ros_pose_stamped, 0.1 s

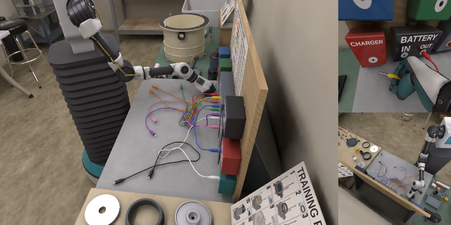R 602 -321 787, 46 26 -85, 50 -87 0, 1, tips 18 34 106, 19 56 107, 6 44 68, -9 40 60, -21 40 55. Base. Camera 49 -1337 1583, 22 74 -64, 95 -32 -5
pose: {position: {x: 0.6020, y: -0.3205, z: 0.7866}, orientation: {x: -0.928, y: -0.248, z: -0.267, w: 0.071}}
gripper: {position: 0.0008}
thumb: {thumb_x: 0.0182, thumb_y: 0.0342, thumb_z: 0.1062}
index: {index_x: 0.0187, index_y: 0.0563, index_z: 0.1068}
middle: {middle_x: 0.0065, middle_y: 0.0437, middle_z: 0.0678}
ring: {ring_x: -0.0095, ring_y: 0.0402, ring_z: 0.0602}
little: {little_x: -0.0207, little_y: 0.0402, little_z: 0.0546}
base: {forward: 0.0000, left: 0.0000, turn_left: 0.000}

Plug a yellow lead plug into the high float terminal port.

pose: {position: {x: 0.6006, y: -0.3193, z: 0.7843}, orientation: {x: -0.928, y: -0.246, z: -0.269, w: 0.073}}
gripper: {position: 0.0000}
thumb: {thumb_x: 0.0200, thumb_y: 0.0536, thumb_z: 0.0940}
index: {index_x: 0.0227, index_y: 0.0381, index_z: 0.0955}
middle: {middle_x: 0.0065, middle_y: 0.0437, middle_z: 0.0653}
ring: {ring_x: -0.0095, ring_y: 0.0408, ring_z: 0.0576}
little: {little_x: -0.0210, little_y: 0.0405, little_z: 0.0530}
base: {forward: 0.0001, left: 0.0001, turn_left: 0.000}
